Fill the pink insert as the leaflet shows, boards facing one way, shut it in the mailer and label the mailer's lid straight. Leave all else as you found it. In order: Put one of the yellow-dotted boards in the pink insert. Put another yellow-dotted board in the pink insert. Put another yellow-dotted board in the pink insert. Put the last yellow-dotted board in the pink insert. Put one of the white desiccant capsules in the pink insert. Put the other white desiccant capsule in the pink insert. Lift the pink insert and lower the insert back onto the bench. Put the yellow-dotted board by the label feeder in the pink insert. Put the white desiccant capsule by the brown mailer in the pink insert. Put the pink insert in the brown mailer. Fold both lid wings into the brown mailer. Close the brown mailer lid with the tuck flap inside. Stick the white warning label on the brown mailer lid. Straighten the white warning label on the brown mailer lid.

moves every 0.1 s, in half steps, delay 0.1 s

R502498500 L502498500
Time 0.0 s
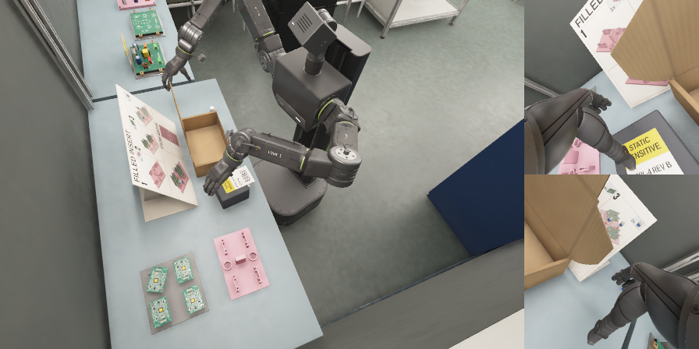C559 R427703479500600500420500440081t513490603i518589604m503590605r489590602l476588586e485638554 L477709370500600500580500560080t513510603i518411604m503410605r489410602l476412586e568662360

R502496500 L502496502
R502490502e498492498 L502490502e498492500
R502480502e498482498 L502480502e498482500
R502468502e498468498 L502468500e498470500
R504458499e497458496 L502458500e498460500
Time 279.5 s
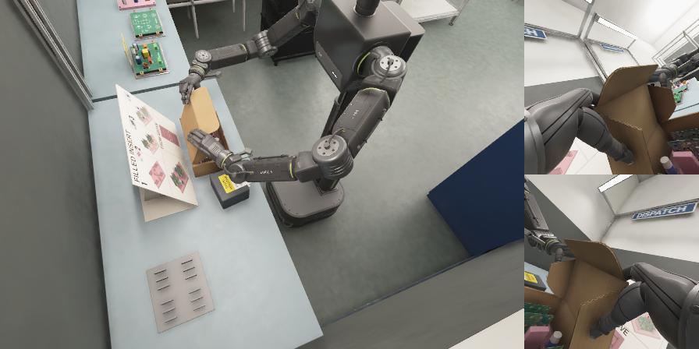C559 R446697447491561422477422442074t512495605i519584606m505580606r492534553l482533548e516691533 L462697402444562555555578469076t512505605i517416605m503415605r489415602l477416588e559649358

R538540510503498542500 L535538517473504533500
R536540511503498544500 L533540515472502531500e514532502
R528532508501498534500l500499501 L526532512477502524500t502500500
R517520503t501501500
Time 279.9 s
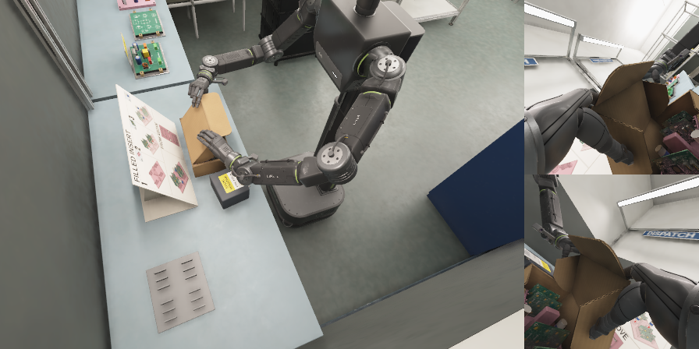C559 R452704449477558422500420440075t512495605i519583605m505581606r492534554l482533548e524697533 L468704405433558546538580454077t512505605i517416605m503415605r489415602l477416588e564656357

L507508505495500507500
R504502499500500502500 Li500500501
hold
hold
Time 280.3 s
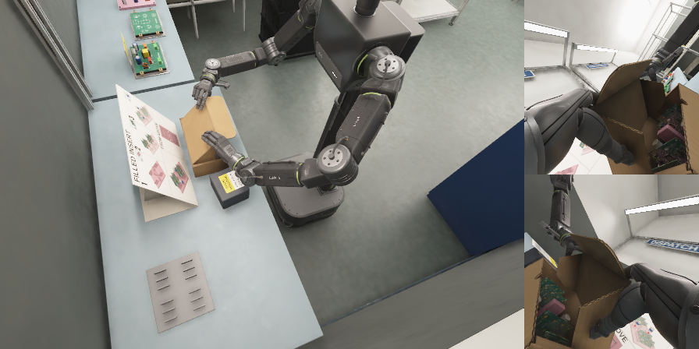C559 R453705449474557422505420440075t512494604i519584605m505581606r492534554l482532549e525697533 L469706405431557544534580450078t512506604i517415605m503415605r489415602l477416588e564657357

R490494516506502497500 L507484483500500498500i500501500m500501500r500501500l500501500
R478492530513504492500 L513464466497498494500t501499501i501500500m500507500r500507500l500505503
R470494527522506486500 L511434466491494483500t501498500r500506500l500503502
R468500515531506481500t500499500i501501500m500504500r500500502l500500501 L505410479485488472500t500491501i500503501m500501500r500504500
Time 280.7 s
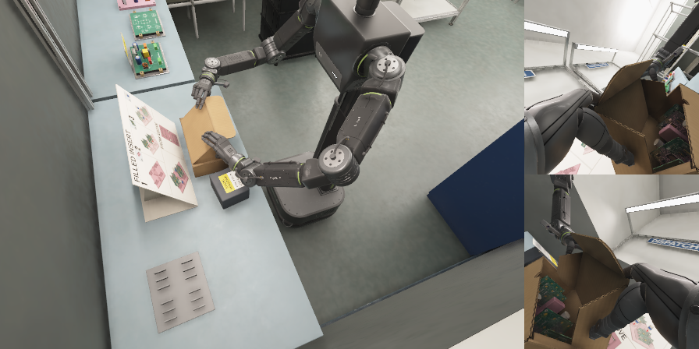C559 R452705451474559424503422438075t513495605i519583605m505581606r492534554l482532549e524696535 L469704403431558544535579450078t513506604i518415605m503417605r489417602l477418589e565655356

R466504503537508478500 L499394494482484462500t500488501i499507501m500499500r500501500l500501500
R464506500539510478500i501502500 L498390500479482459500t500497500i499505500m500505500r500505500l500504501
R463508498539510478500i500501500 L497390505479482459500t500498499i500508499m500505500
R463508496539510478500e439442495 L495392509482480460500t500500499i500506499m500505500
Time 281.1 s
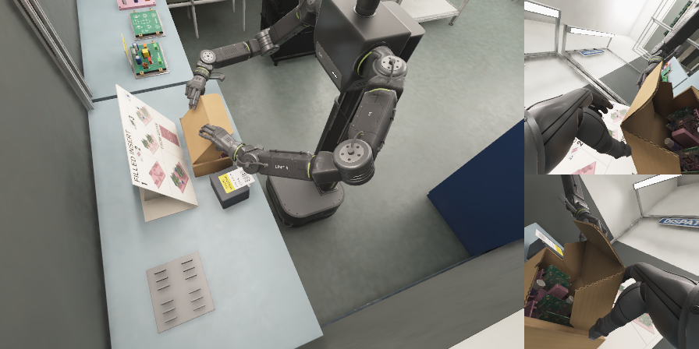C559 R446706452479575437492435425078t513494605i520585605m505585606r492534556l482532550e516690538 L469689400440573533552567447064t513497605i517420606m503420605r489422602l477423591e570640350

R465508495539510478500i500499500 L490406524491474467500t500497500i500503500m500503500
R465508495541510475500 L483426545500468476500t500497500i500501500m500502500
R465508495541510477500 L480458566512464488500t500489500i500505500m500504499
R465508493541510477500 L477482574522462499500t500498500i500501500m500501500
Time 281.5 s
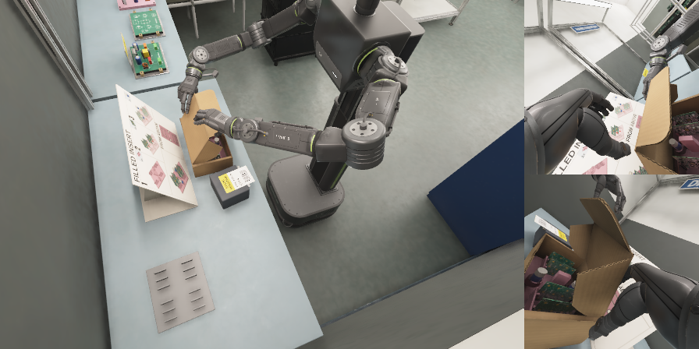C559 R440709452488589456481454413078t513494605i520585605m505585606r492534556l482532550e507681537 L468674403452585520571551451058t513496605i517425605m503426605r489426602l478427592e568623351

R463510494541510477500 L477498570528460508500t500501500i500501500m500499500
R464512491539510478500 L474502569530458513500
R470526487535508480500 L475504573533460515500m500499500
R479542479530508483500 L473504575533460517500e462626565
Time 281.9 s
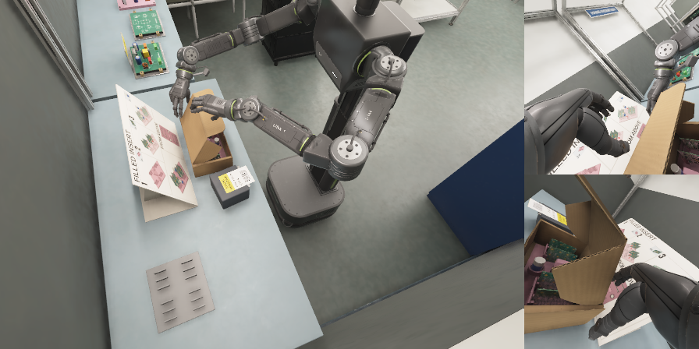C559 R434711451499597478471478407078t513494605i520585605m505585606r492534556l482532550e499673528 L464672415448583521579556474054t513494605i517427605m503426605r489426602l477427592e564644354

R490554473521504489500 L474506577533460517500e457616577
R502558473 L474508579531460515500e455608590
R513550482 L476508581533460515500e455602602
R519538493 L478508578530462513500e460590605
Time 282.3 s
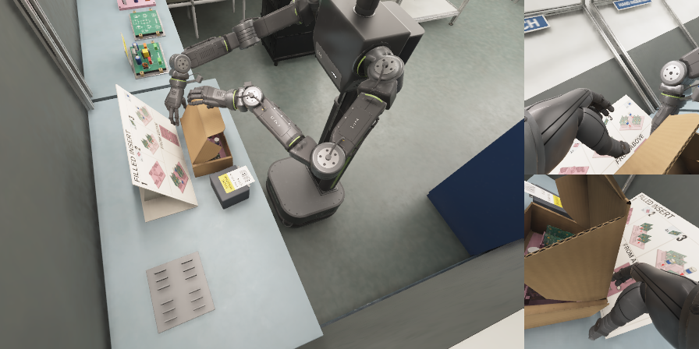C559 R431719448507599491467493406078t513494605i520585605m505585606r492534556l482532550e496669515 L459673427437575522577564502055t513494605i517427605m503426605r489426602l477426592e557663365

R518522501 L485506559522472511500e472562581
hold
hold
R506500499 L502500502500498502500
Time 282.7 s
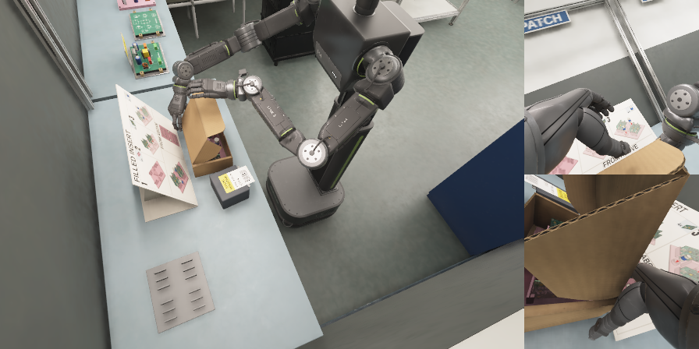C559 R433724447506599491467494406078t513494605i520585605m505585606r492534556l482532550e497671515 L455673438429568520571566524055t513495605i517427605m503426605r489426602l477426592e552674378

L502500500
hold
hold
Ri500499500
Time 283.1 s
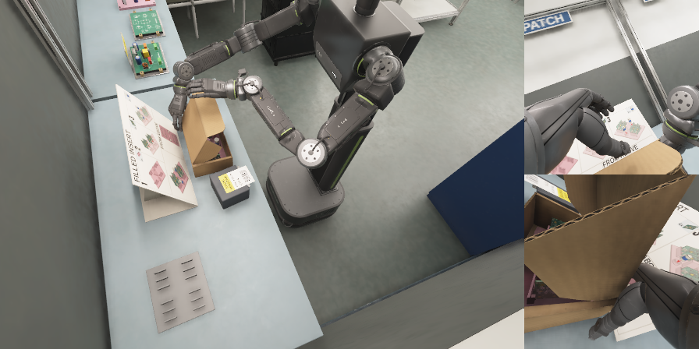C559 R434725447506599491467494406079t513494605i520585605m505585606r492534556l482532550e497671515 L455674438429567520570567525055t513495605i517427605m503426605r489426602l477426592e552675379

hold
R504498501
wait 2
L515508504
L528516508500500502500
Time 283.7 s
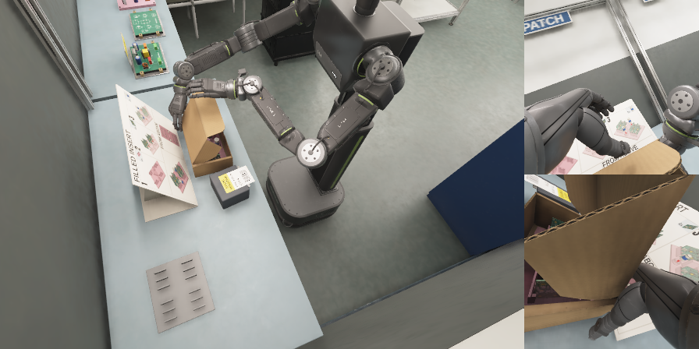C559 R434725447506599491467494406078t513494605i520585605m505585606r492534556l482532550e497671515 L455674438429567520570567525055t513494605i517427605m503426605r489426602l477426592e552675379

L538526510499500504500
L540530512
L538534512499498504500
Ri500499501 L536536513
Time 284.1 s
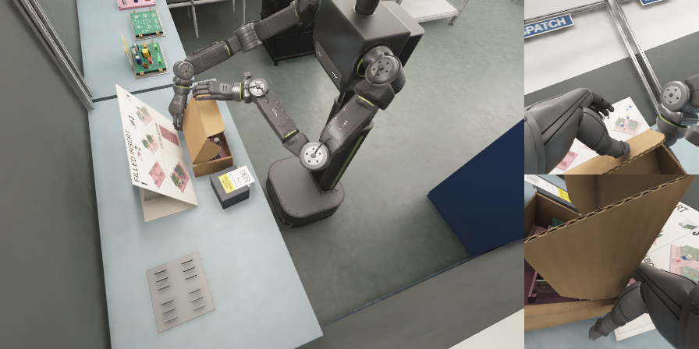C559 R434725447506599491467494406078t513494605i520585605m505585606r492534556l482532550e497671515 L460678440428566520569568524054t513494605i517427605m503426605r489426602l477426592e556678379

L534538513499500504500e523524503
L532538513t499502500
L530540511499500504500t499503500
Ri500499500 L528542510
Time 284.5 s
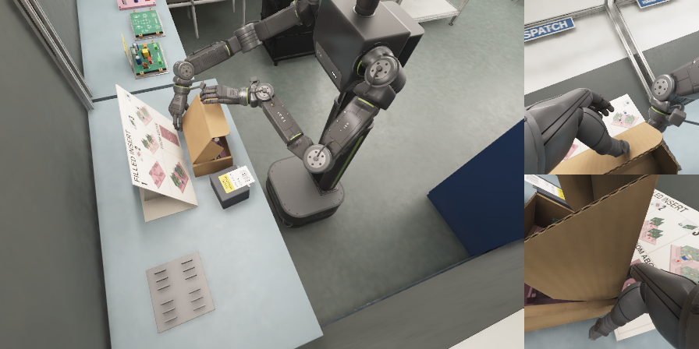C559 R434725447506599491467494406079t513494605i520585606m505585606r492534556l482532550e497671515 L466685442426565519567570524054t513493605i517427605m503426605r489426602l477426592e561684380

L524544508t499504499
L519546505
Ri500499500 L510548502
L504550499500500498500t499504500e511510506
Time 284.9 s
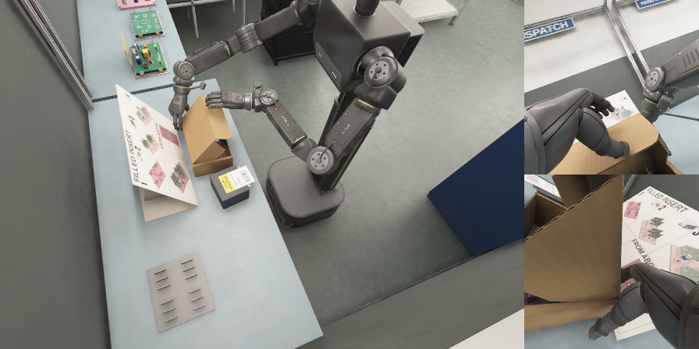C559 R434725447506599491467494406079t513494605i520585605m505585606r492534556l482532550e497671515 L469692443426564518567570524055t513494604i517427605m503426605r489426602l477426592e565688381

Ri500498500 L496548499
L489548496501500496500
L483544493501500494500
R502498502i501500500 L476540490503500491500
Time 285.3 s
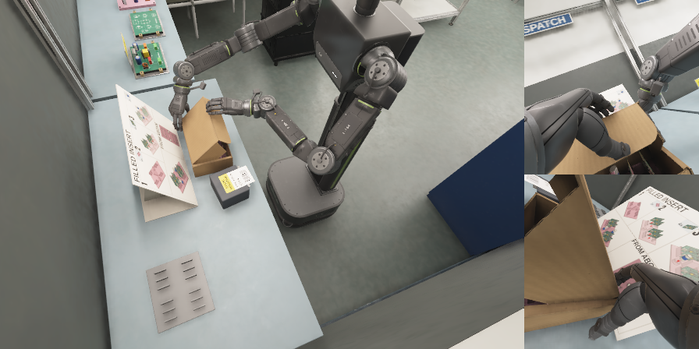C559 R434725447506599491467494406078t513494605i519583605m505585606r492534556l482532550e497671515 L468699442427565519568569524058t513497604i517427605m503426605r490425602l477426592e566689382

L470538489504500487500r500501500
L468536487507500481500t499498500
L474538490512500472500t499495500
Ri501500501 L483542493513500466500l498499500e471478496
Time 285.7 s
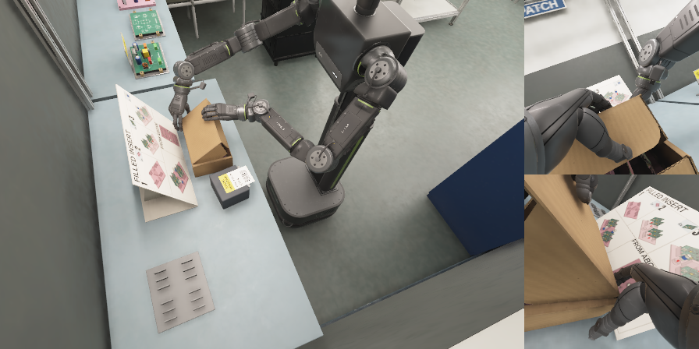C559 R434725448506599491467494406078t513494605i520584605m505585606r492534556l482532550e497671515 L463705441432571521573563526061t513500604i517427605m503426605r490426602l478425592e564689383

L498544498513500468500t498494501
L506542501510500474500t498494501
L510532502505500483500t498493501
Lt499492500l501500500
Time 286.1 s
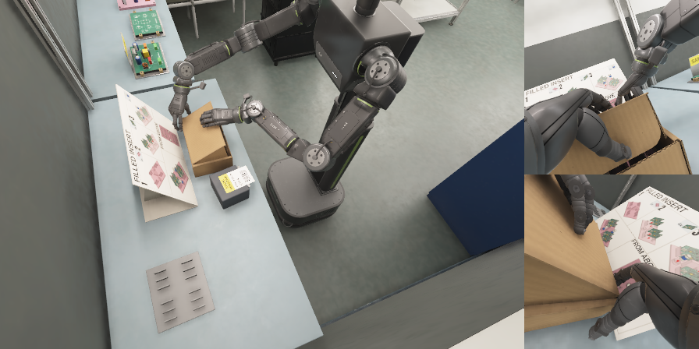C559 R434724447506599491467494406079t513494605i520587605m505585606r492534556l482532550e497671515 L463712441445579526583548530061t512499604i517427605m504425605r490423602l476424591e561686383

Lt500491500m500502500r499504501
Ri500497500 Lm499503500
Lt500491500r499505501
hold
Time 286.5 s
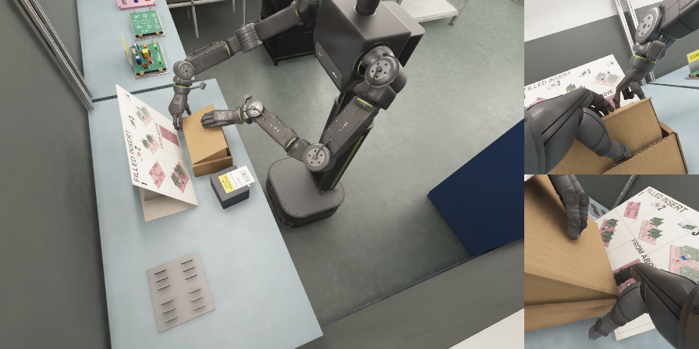C559 R434724447506599491467494406079t513494605i520585605m505585606r492534556l482532550e497671515 L464714441447581526584546530059t512498604i517427605m504425605r490423602l477424591e561686383

L500502500503500495500t500498501i500493500m499496501r499498501l499495498
Ri501499500 L502502500504500489500t500500501m500495501r499497501
L504502501506500485500m500494501r499496500
L507500503507500481500t500499501m500497500r499498500l500497499
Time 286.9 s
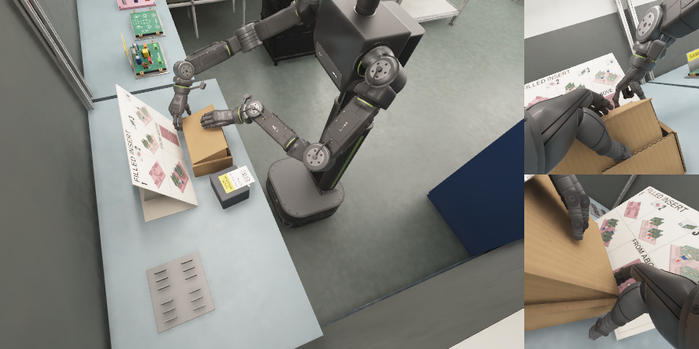C559 R434725448506599491467494406078t513494605i520584605m505585606r492534556l482532550e497671515 L464714441449582527585543530066t512499605i518421605m503421606r489420603l477421590e560686383

R500492500 L509500503507500481500t501500500
R493480497502500500500 L510502502509500478500t501502500m500501499
R487460506 L511508504507500481500t501503499
R481440523i500501501 L513518504507500483500t500503499
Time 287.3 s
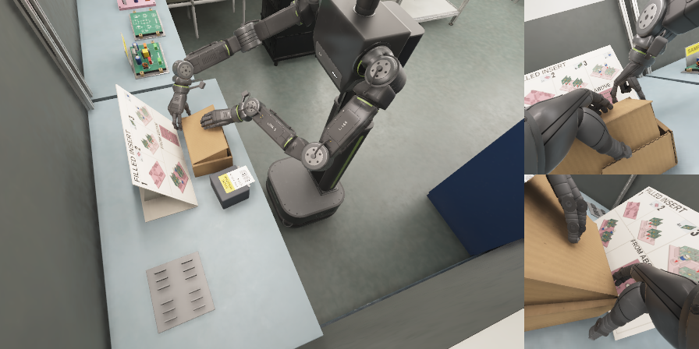C559 R433723447506599492467494406078t513494605i521584605m505585606r492534556l482532550e497671515 L465714441458586530589533532068t513499605i518420605m503417605r489416602l477419589e559684382

R480422542 L511524504m500503500r499504501
R482412551i499500500 L511530504r500505501
R487424547 L511532504500500500500m500503500r500506500e505508505
R495452531 L509528503r500507500
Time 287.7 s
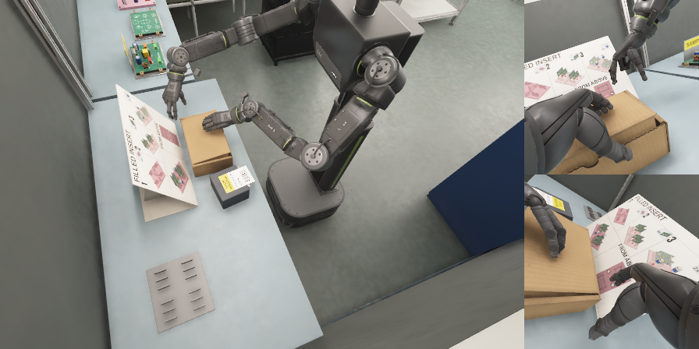C559 R429711453506599492467495406078t513494605i520584606m505585606r492534556l482532550e495667519 L466718442463587532591527532069t513502604i518420605m503419605r489415602l477418589e558684382

R500478514500500500500 L506522501r500508500
Lm500499500r499507501
R502496500 L504496499
L504476501r499507501
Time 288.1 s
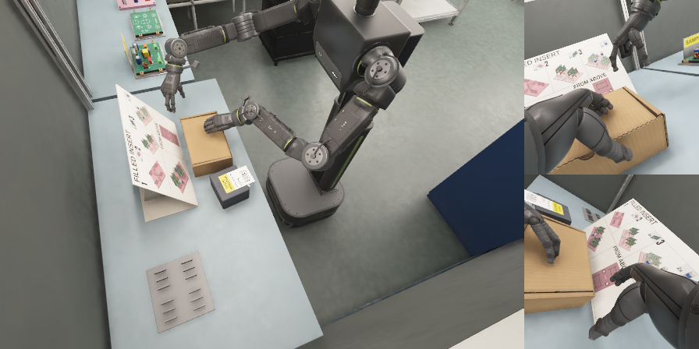C559 R429707456506599492467494406078t513494605i520584605m505585606r492534556l482532550e494665523 L467721442462587531591528532069t513502604i518420605m503420605r490418601l477418589e559685383

L502456502r499507501
L502440502r500502501
L502446500r500496500
hold
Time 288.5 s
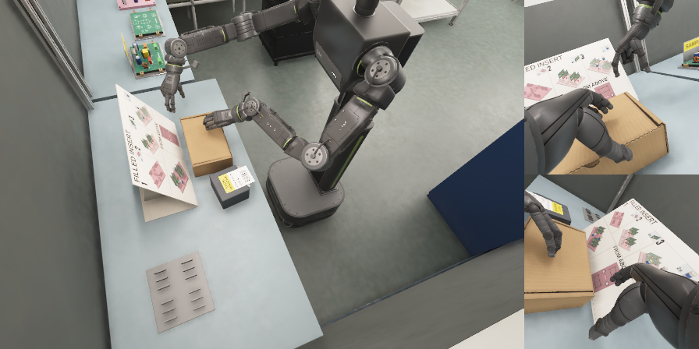C559 R429707456506599492467494406078t513494605i520584605m505585606r492534556l482532550e494665523 L467713442463587532591527532069t513502604i518420605m503420605r489423603l477418589e558683381

Lr500496499
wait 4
L504498499
hold
hold
hold
